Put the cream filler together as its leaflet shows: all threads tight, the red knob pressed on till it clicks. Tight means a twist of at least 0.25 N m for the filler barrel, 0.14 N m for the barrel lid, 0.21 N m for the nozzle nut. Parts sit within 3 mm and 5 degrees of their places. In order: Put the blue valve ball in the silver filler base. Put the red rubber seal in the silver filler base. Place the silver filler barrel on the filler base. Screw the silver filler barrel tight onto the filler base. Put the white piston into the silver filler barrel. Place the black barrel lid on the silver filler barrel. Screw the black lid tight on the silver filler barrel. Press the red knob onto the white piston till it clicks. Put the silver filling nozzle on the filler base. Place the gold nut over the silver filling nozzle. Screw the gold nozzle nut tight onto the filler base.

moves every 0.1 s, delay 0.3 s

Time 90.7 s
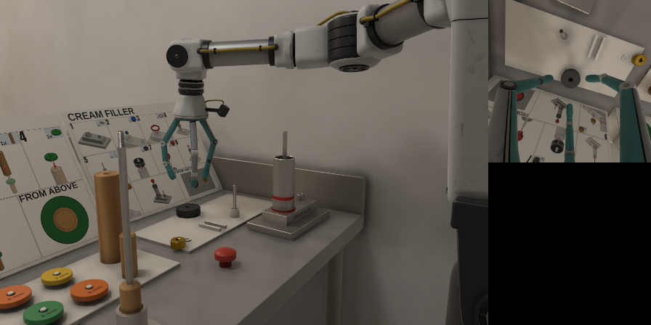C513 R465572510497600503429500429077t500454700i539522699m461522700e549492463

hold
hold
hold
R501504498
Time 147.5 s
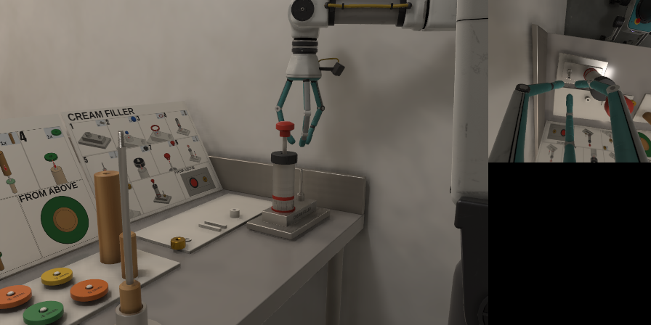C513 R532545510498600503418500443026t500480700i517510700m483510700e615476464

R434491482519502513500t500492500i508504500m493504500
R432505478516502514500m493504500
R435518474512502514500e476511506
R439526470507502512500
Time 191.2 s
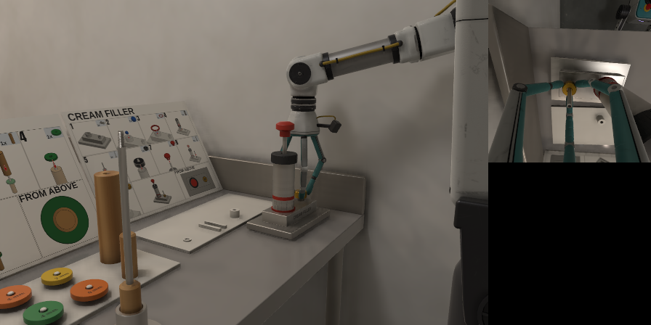C513 R534580510500600500422500437030t500478698i519510699m482510699e611483464

R500499498501446500500i500500501
R500499498501471500500t500503499i494496498m507496498
R500498498500507500500t500510497i487492495m513492495
R501498499500538500500t500512496i483490493m516491494e498498501
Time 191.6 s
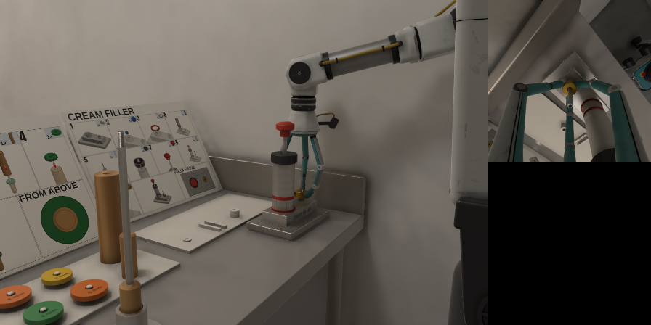C513 R534580510500600500486500401029t500478699i518511699m483510699e611483464

R501498499500560500500t500508498i487492496m513493496
R501498499500571500500t500508498i487493496
R501498498500575500500i486493496
R501498498500572500500t500509498i485493495m513492495
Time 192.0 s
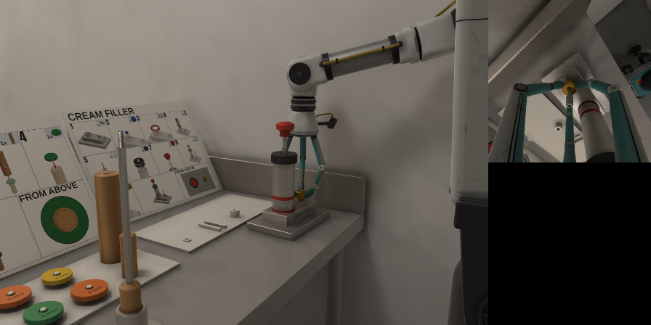C513 R534580510500600500465500407024t500481698i517509698m485509698e611483464

R501498498500553500500m514491495
R501498498500531500500t500510497i485492494m515491494
hold
R500498498500505500500
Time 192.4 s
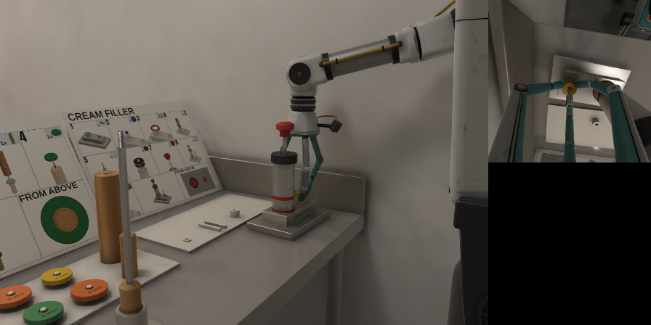C513 R534580510500600500410500456024t500481698i516510699m485509699e611483464

Rm516491494
hold
hold
R501498498500501500500t500507498i489494496m512493496
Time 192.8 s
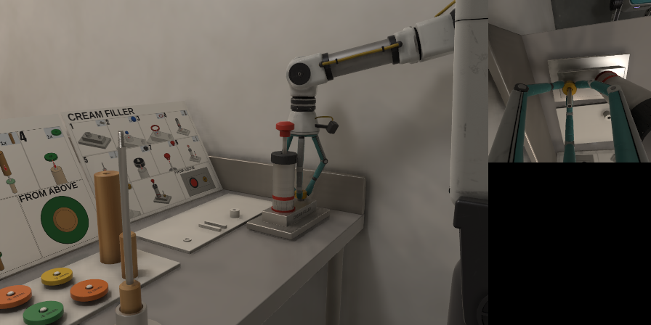C513 R534580510500600500406500467024t500481698i516510699m485508699e611483464

R501498498500498500500t500502499i496498499m504498499
R501498498500479500500t500499500i501500500m499500500
R501498498500457500500t500499500i501501500m499501500
R500498498500438500500t500498500i502501500m499501500
R500498498500429500500t500499500i500499500m501500500e498498501
R500498498500426500500t500501500i500499500
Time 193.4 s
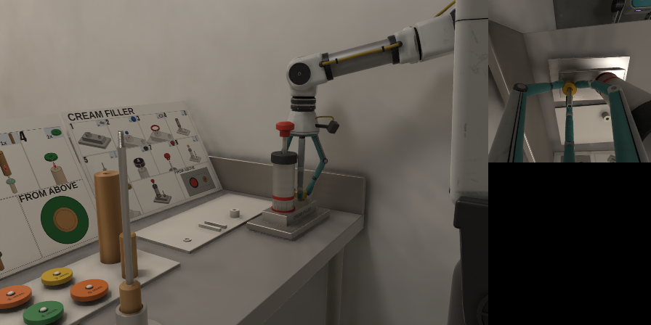C513 R534580510500600500409500458027t500480698i517511699m483509699e611483464

R500498499501428500500t500500501m502500500
R500498499501446500500t500502501i498499500
R500498499501470500500t500502500i495497499m506497499
R500498498500507500500t500507498i489493497m512493496
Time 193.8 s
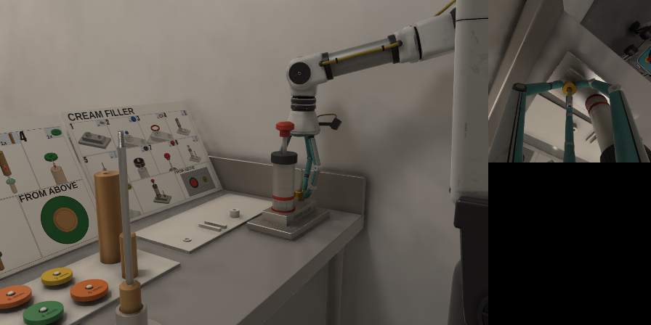C513 R534580510500600500461500408029t500479698i518511699m482509699e611483464

R500499498500539500500t500511496i484489494m517490493
R500499499500561500500t500508497i487492495m514493495
R501499499500571500500t500506498i489495496m509494496
R501498499500574500500m509494497
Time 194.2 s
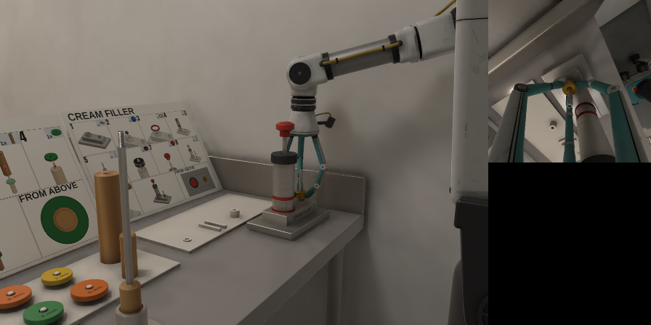C513 R534580510500600500488500401025t500480699i516510699m485509699e611483464

R501498498500572500500e498499501
R501498498500553500500i488498497m508491497
R500498498500532500500t500507498i485499496m508487496
Rt500508498i484502496m508483495
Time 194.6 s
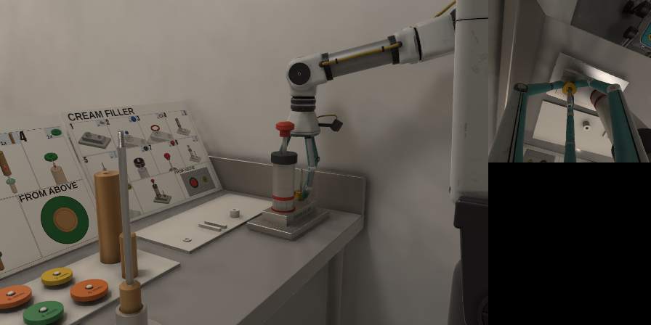C513 R534580510500600500424500435025t500480698i518507699m486511699e611483464

Rt500509497i482503495m510481494
Rt500510497i481503495m510479493
Ri485497496m509480494
Rt500508498i490496497m507485496
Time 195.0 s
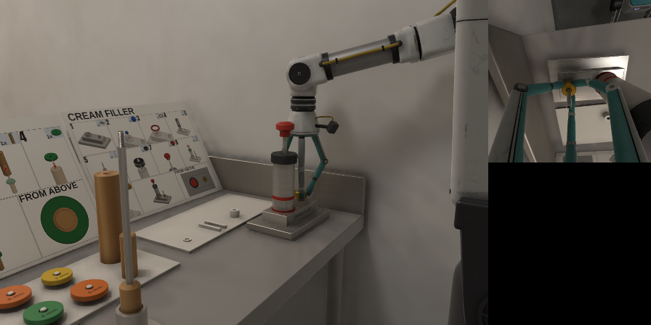C513 R534580510500600500406500466024t500480698i516507698m487513699e611483464

Rt500503499i497498499m502495499
Rt500499500i501500500m500501500
Rt500499500i501501500m499501500
Rt500498500i501501500m498500500
Rt500498500i501501500m497500500
Rt500495500i505503500m493502500
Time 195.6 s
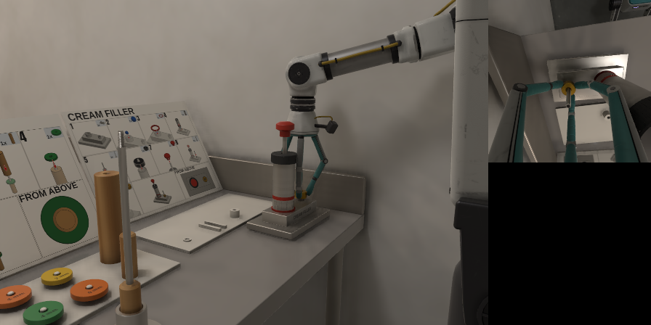C513 R534580510500600500406500467026t500479698i515510698m487513699e611483465

Ri507503500m491501500
Rt500497501
Ri503501501
R500499498500497500500m499499501
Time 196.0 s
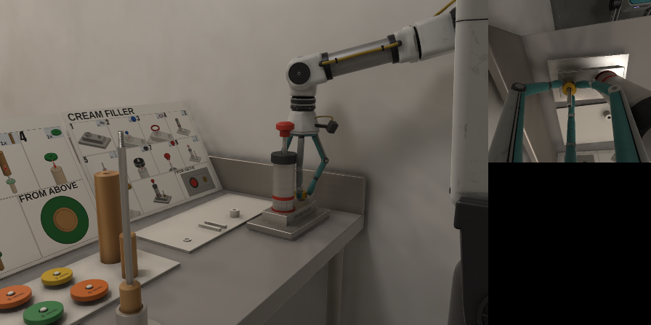C513 R534580510500600500406500467032t500475698i517512699m483514699e611483465

R499499499500485500500
R499499499500471500500i501499500m500499500
R498498499500459500500
R498498499500453500500
